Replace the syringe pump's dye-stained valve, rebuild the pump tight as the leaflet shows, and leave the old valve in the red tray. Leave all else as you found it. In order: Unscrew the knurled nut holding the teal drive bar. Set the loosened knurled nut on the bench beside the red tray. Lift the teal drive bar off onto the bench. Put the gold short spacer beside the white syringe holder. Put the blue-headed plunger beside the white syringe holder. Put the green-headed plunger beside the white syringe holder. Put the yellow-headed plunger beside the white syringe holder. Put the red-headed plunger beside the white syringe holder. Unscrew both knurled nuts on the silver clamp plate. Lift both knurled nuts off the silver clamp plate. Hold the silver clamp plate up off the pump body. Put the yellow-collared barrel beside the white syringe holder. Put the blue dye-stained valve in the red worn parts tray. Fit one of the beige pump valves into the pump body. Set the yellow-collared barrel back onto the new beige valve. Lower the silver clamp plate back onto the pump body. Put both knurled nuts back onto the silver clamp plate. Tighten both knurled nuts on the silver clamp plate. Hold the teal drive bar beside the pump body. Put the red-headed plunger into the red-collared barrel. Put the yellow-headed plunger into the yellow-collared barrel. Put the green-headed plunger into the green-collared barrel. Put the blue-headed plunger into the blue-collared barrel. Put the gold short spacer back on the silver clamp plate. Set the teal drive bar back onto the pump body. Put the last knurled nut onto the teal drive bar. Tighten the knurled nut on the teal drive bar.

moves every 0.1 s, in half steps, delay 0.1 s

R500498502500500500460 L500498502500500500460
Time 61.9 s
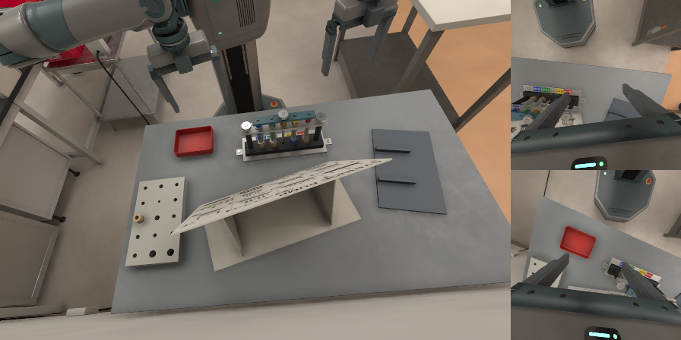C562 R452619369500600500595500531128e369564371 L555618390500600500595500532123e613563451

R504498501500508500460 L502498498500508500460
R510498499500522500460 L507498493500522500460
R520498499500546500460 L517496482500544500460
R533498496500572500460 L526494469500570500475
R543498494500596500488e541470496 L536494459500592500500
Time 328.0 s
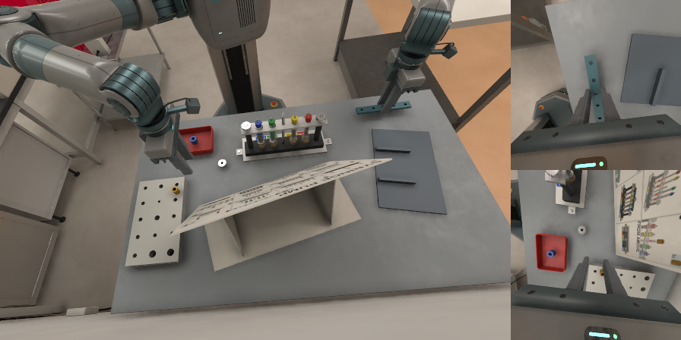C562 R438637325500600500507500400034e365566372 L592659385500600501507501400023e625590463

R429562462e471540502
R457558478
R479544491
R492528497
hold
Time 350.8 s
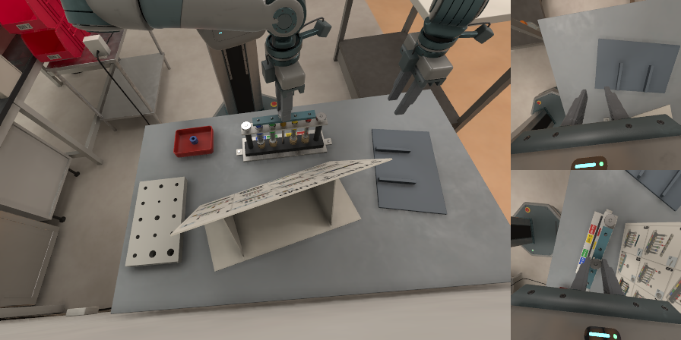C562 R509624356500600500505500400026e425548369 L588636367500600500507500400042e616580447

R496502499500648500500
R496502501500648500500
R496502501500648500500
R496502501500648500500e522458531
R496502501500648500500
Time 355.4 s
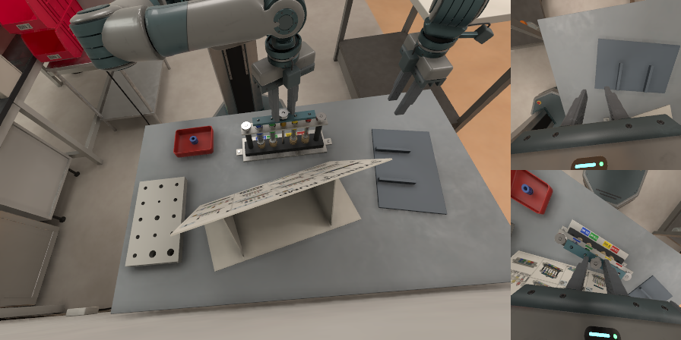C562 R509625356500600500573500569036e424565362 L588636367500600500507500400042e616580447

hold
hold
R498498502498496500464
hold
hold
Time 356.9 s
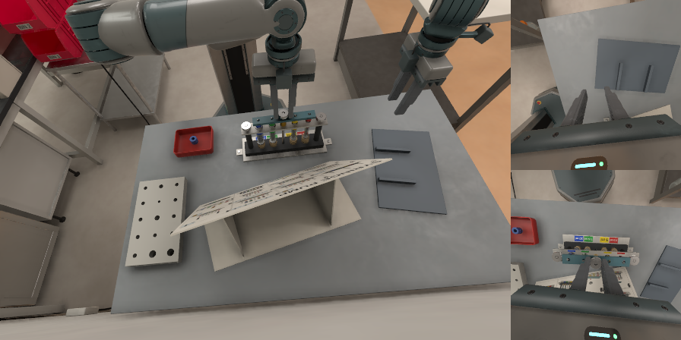C562 R509625356500600500597500477027e424559364 L588636367500600500507500400042e616580447

R498498502500646500500
R498498502500646500500
R498498502500646500500
R498498502500646500500e509464519
R498498502500646500500
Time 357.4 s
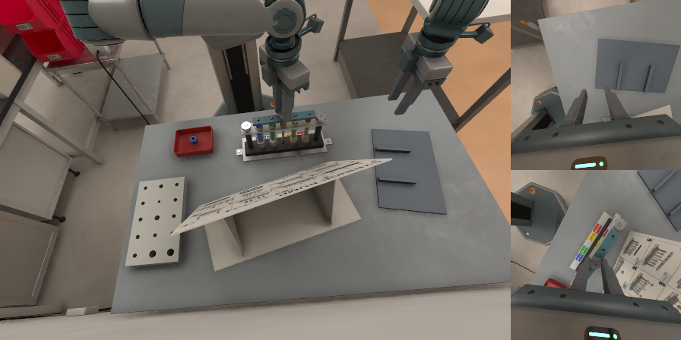C562 R509625356500600500519500402027e424551367 L588636367500600500507500400042e616580447

R498498502500646500500
R498498502500648500500e513460524
R498498502500648500500
R498498502500646500500
R498498502500646500500
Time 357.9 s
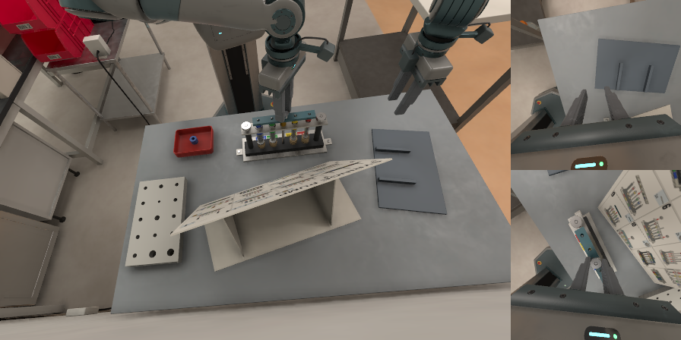C562 R509625356500600500432500427027e426542373 L588636367500600500507500400042e616580447

R498498502500646500500e522458531
R498498502500646500500
R498498502500646500500
R498500502500646500500
R498500502500646500500e534456543
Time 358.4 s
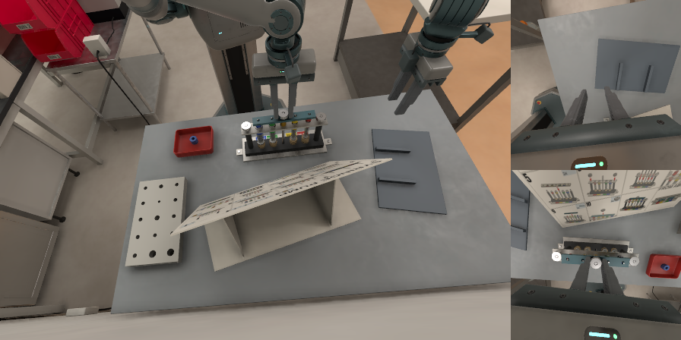C562 R509625357500600500405500532027e430533380 L588636367500600500507500400042e616580447

R498498502500630500500
R498498502500588500500
hold
hold
hold
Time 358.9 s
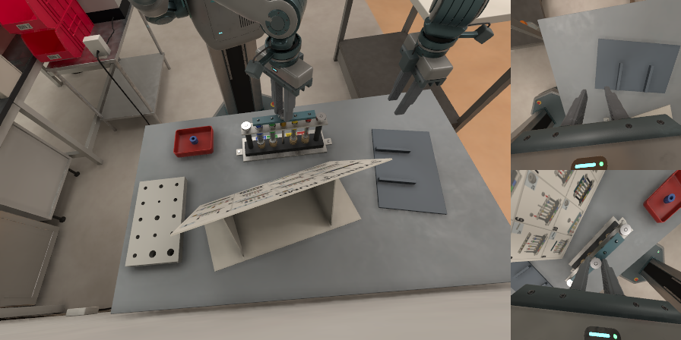C562 R509625356500600500439500579027e434527386 L588636367500600500507500400042e616580447

hold
R496498501500500502510
R496498501500500502509
hold
hold
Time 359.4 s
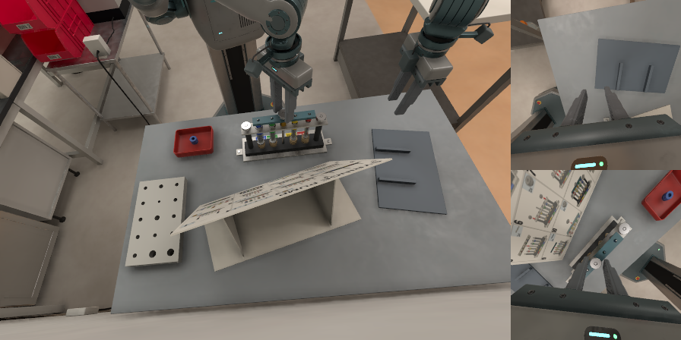C562 R509625357500600500440500580036e434527386 L588636367500600500507500400042e616580447

R498500500498496500500
R498500502500462498500e483534465
R498498502500418498500
R496498499500380500500
R496498499500362500500
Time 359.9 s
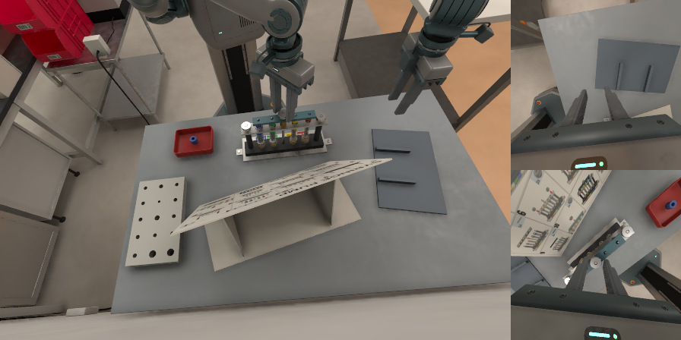C562 R509625357500600500415500553036e430532380 L588636367500600500507500400042e616580447

R498498502500356500500
R500498502500356500500
R498498502500354498500
R498498500500354498500
R496500499500354500500
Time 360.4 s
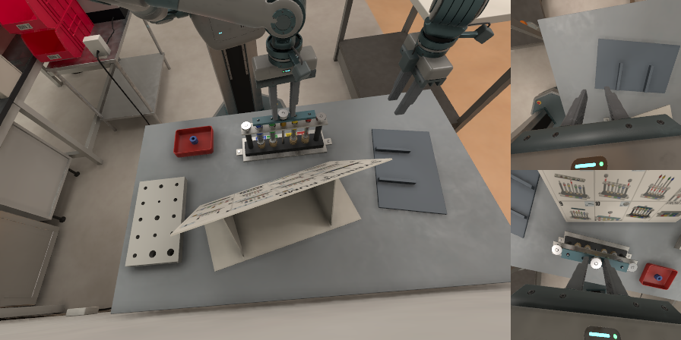C562 R509625357500600500407500464036e426543372 L588636367500600500507500400042e616580447

R496500499500354500500e494546473
R498498502500354500500
R498498502500354500500
R498498502500354500500
R496500501500354500500e499540482
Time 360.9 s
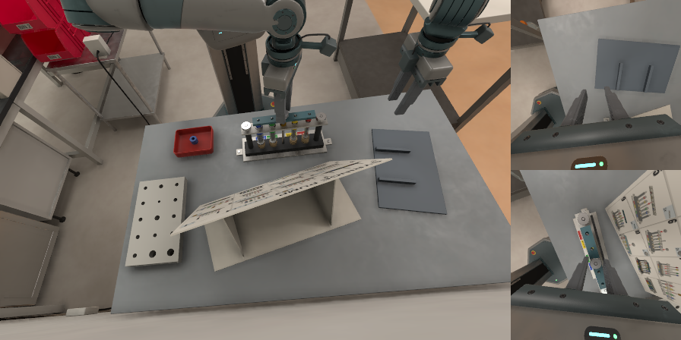C562 R509625356500600500495500400036e424552367 L588636367500600500507500400042e616580447

R498500502500354500500
R498498502500354500500
R498498502500358500500
R498498502500362500500e503526490
R498498502500362500500
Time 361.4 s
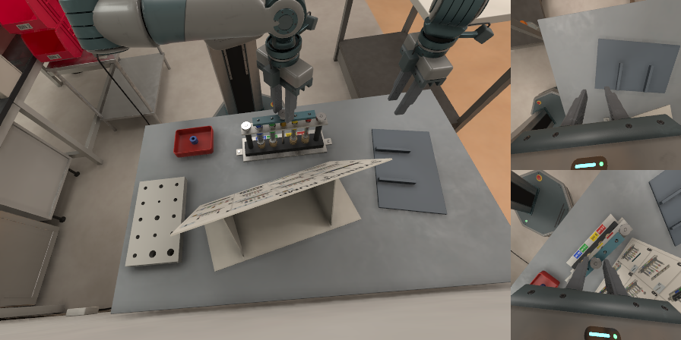C562 R509625356500600500577500436036e424559364 L588636367500600500507500400042e616580447

R498498502500360500500e505522493
R498498502500356500500
R496498501500354500500
R498498502500354500500e506534489
R496500501500354500500
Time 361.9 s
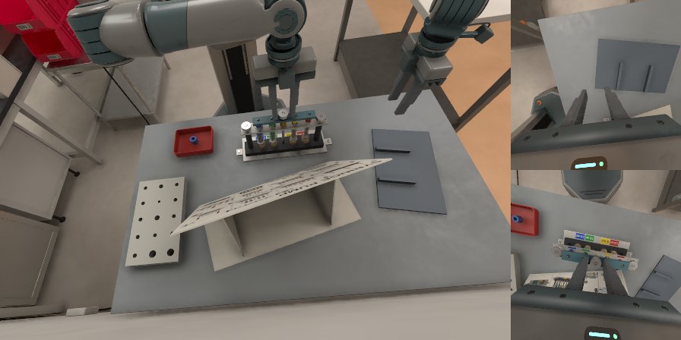C562 R509625356500600500591500541036e424564362 L588636367500600500507500400042e616580447

R498498502500384500500
R498498502500428500500
R498498502
R498498502500490500464
hold
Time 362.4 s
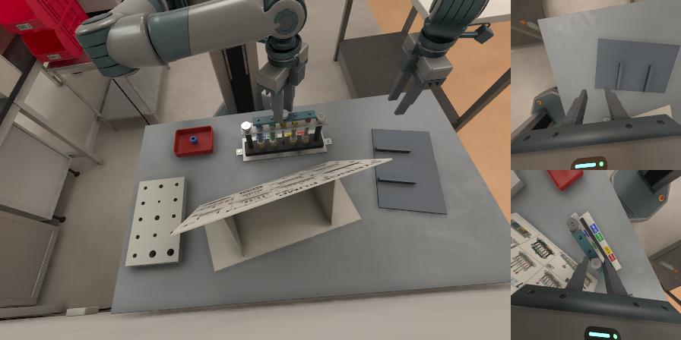C562 R509625356500600500558500581036e424567361 L588636367500600500507500400042e616580447

hold
hold
hold
R498498502500528500500
R498498502500574500500e499482506
R498500502500614500500
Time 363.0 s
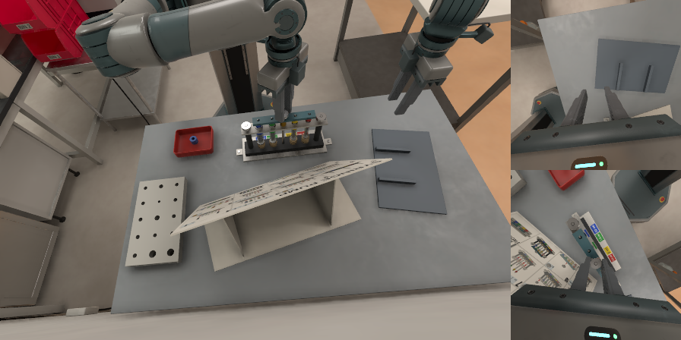C562 R509625356500600500570500572026e424566361 L588636367500600500507500400042e616580447

R498500502500636500500
R498500502500642500500
R498500502500644500500e503472510
R498500502500646500500
R498500502500646500500
